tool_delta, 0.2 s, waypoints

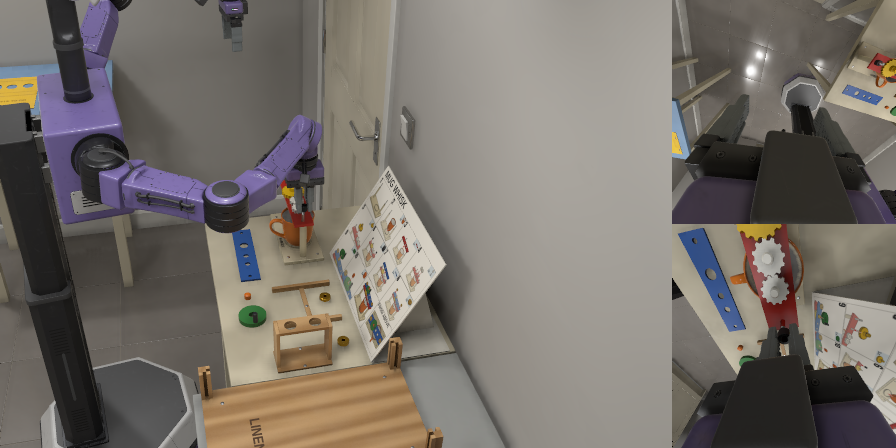R -54 1053 1581, 0 100 0, 97 0 24, 17. L -277 794 2044, 0 100 0, 35 0 -94, 94. Base. Camera 1227, 2 57 82, 100 -3 0

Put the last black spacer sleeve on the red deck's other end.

R501496502500500500490 L500500500 B500500500
